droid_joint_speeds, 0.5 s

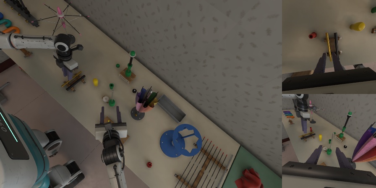R joints 50 59 -77 126 43 -30 22, 445 -54 182, 47 69 -55, 83 -56 0, 60. L joints 35 48 -44 102 65 -102 50, 389 284 68, -17 -3 -98, 19 -98 0, 25. Torso joints 388. Base. Camera 302 -236 935, 39 19 -90, 75 -63 19

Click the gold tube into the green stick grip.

[0.00, 0.00, 0.00, 0.00, 0.00, 0.00, 0.00, 0.53, -0.02, -0.03, -0.02, -0.06, -0.04, 0.05, -0.03, 0.80, 0.000, 0.000, 0.000, 0.000]
